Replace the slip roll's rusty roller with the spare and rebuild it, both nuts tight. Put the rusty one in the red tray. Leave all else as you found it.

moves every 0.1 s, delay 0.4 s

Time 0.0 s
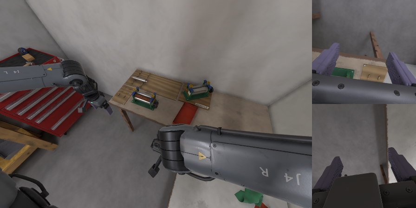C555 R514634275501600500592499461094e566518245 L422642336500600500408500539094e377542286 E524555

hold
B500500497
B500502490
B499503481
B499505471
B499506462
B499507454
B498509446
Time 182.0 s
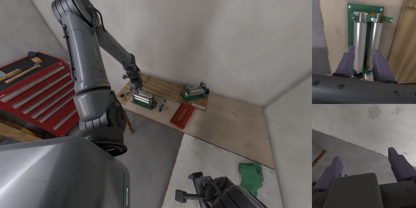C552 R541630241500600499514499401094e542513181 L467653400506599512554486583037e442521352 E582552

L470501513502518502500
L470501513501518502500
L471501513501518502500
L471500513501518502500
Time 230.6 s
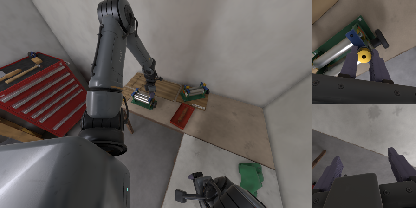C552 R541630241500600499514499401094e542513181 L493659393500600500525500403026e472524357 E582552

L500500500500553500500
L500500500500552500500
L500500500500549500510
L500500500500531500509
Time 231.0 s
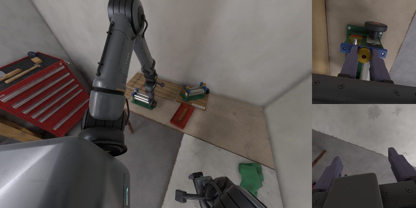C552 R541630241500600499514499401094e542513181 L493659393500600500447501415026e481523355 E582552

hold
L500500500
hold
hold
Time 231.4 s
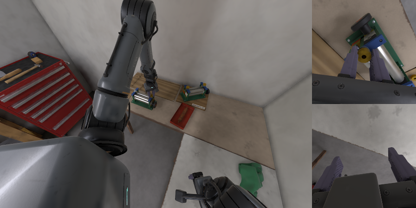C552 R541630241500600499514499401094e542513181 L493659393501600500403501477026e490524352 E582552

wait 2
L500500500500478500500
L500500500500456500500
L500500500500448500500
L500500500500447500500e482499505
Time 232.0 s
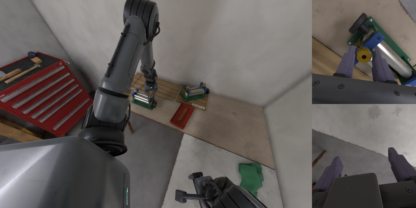C552 R541630241500600499514499401094e542513181 L493659393501600500401501486035e491524352 E582552

L500500500500447500500
L500500500500447500500
L500500500500447500500
L500500500500447500500
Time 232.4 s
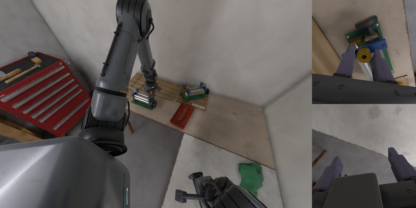C552 R541630241500600499514499401094e542513181 L493659393501600500422501438035e484523354 E582552

L500500500500448500500
L500500500500448500500
L500500500500447500500e484505504
L500500500500447500500
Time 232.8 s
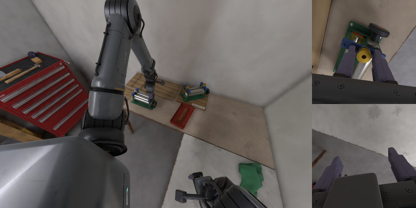C552 R541630241500600499514499401094e542513181 L493659393500600500491500400035e475523356 E582552

L500500500500447500500
L500500500500447500500
L500500500499447500500
L500500500500447500500
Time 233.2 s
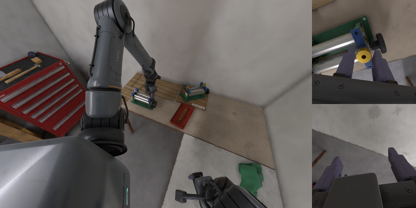C552 R541630241500600499514499401094e542513181 L493659393500600500565500424035e467525359 E582552

L500500500500448500500
L500500500500448500500e489508503
L500500500500447500500
L500500500500447500500
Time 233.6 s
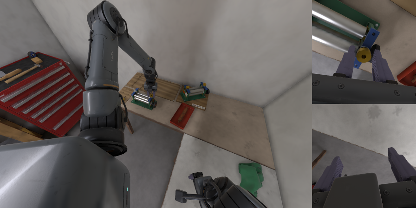C552 R541630241500600499514499401094e542513181 L493659393501600500600499495035e459529361 E582552

L500501500499447500500
L500500500499447500500
L500500500500447500500
L500500500500447500500
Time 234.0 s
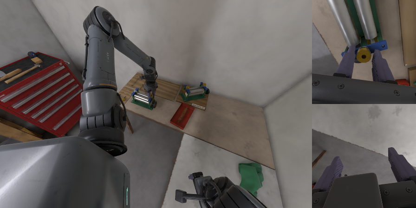C552 R541630241500600499514499401094e542513181 L493659393501600501573499568035e453533362 E582552

L500500500500447500500
L500500500500448500500
L500500500499448500500
L499500500499447500500
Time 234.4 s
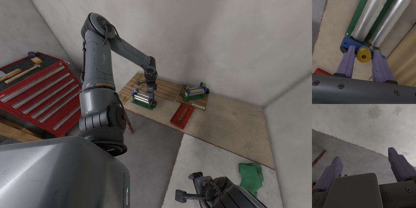C552 R541630241500600499514499401094e542513181 L493659393501600500501500600035e447537363 E582552

L500500500500447500500
L501500500500451500500
L500500500500469500500
hold
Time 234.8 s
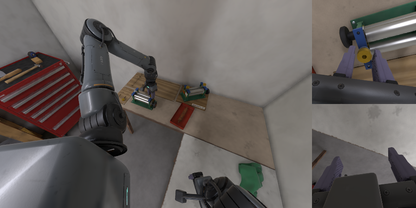C552 R541630241500600499514499401094e542513181 L493659393501600500429500571035e443541364 E582552

hold
L500500500500500500465
hold
hold
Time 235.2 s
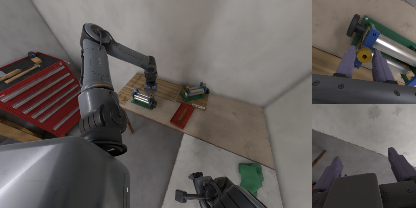C552 R541630241500600499514499401094e542513181 L493659393501600500401501512035e441544364 E582552

hold
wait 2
L500500500
hold
hold
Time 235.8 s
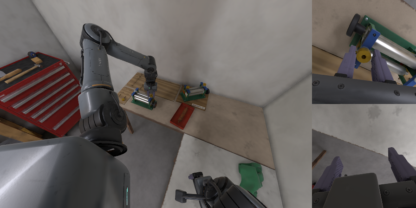C552 R541630241500600499514499401094e542513181 L493659393501600500401500510026e441544364 E582552

L500500500500523500500e507495500
L500500500500545500500
L500500500500552500500
L500500500500552500500
L500500500500553500500
L500500500500553500500
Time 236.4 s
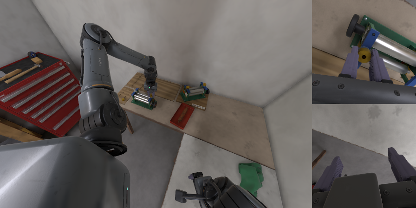C552 R541630241500600499514499401094e542513181 L493659393500600500403500524025e442543364 E582552

L500500500500553500500
L500500500500553500500
L500500500500553500500
L500500500501553500500
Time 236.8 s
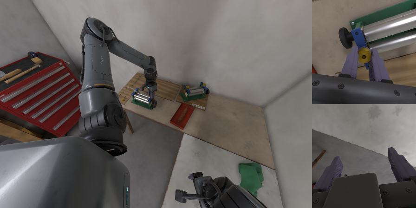C552 R541630241500600499514499401094e542513181 L493660393500600500449500586025e445539363 E582552

L500500500501553500500
L500500500500553500500e515489497
L500500500500553500500
L500500500500553500500
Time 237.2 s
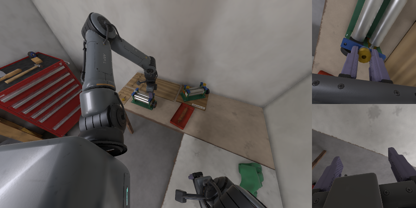C552 R541630241500600499514499401094e542513181 L493660393500600500527500596025e449536363 E582552

L500500500500553500500
L500500500500553500500
L500500500500553500500
L500500500500553500500
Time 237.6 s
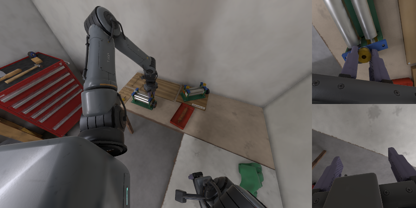C552 R541630241500600499514499401094e542513181 L493660393500600500588500547025e455531362 E582552

L500500500500553500500e519492495
L500500500500553500500
L500500500500553500500
L500500500500553500500
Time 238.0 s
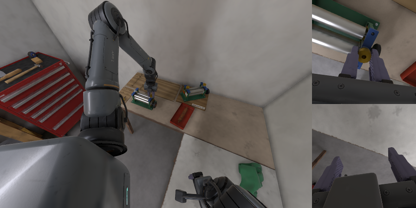C552 R541630241500600499514499401094e542513181 L493660393500600500595500469025e461528360 E582552

L500500500500553500500e522495495
L500500500500553500500
L500500500500553500500
L500500500500553500500
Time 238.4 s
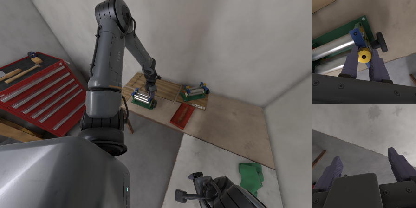C552 R541630241500600499514499401094e542513181 L493660393500600500543500410025e469525358 E582552

L500500500500552500500
L500501500500552500500e524501494
L500501500500553500500
L500501500500550500510
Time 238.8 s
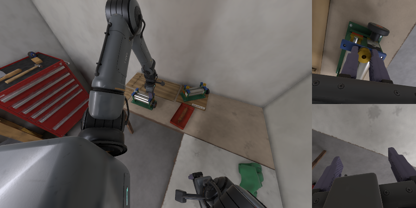C552 R541630241500600499514499401094e542513181 L493660393500600500465500406025e478523356 E582552

L500501500500530500500
L500501500500510500500
hold
L500500500
